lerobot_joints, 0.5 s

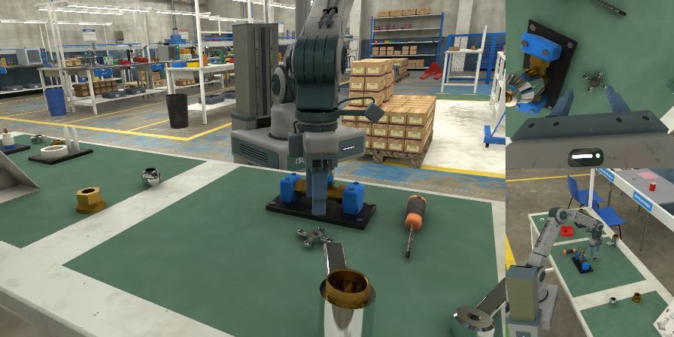R joints 16 44 -31 85 25 58 71, 535 -337 75, -1 1 -100, 83 -55 -1, 63. Torso joints 535. Base. Camera 964 -731 325, -80 51 -32, 54 84 -4
{"j1.pos": 15.8, "j2.pos": 44.2, "j3.pos": -30.7, "j4.pos": 84.6, "j5.pos": 24.7, "j6.pos": 58.5, "j7.pos": 71.0, "grip.pos": 57, "t1.pos": 534.7, "forward.pos": 0.0, "left.pos": 0.0, "turn_left.pos": 0.0}

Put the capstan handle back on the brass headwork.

{"j1.pos": 18.8, "j2.pos": 48.0, "j3.pos": -26.9, "j4.pos": 83.0, "j5.pos": 24.0, "j6.pos": 54.9, "j7.pos": 60.3, "grip.pos": 57, "t1.pos": 534.7, "forward.pos": -0.2, "left.pos": 0.0, "turn_left.pos": 0.0}
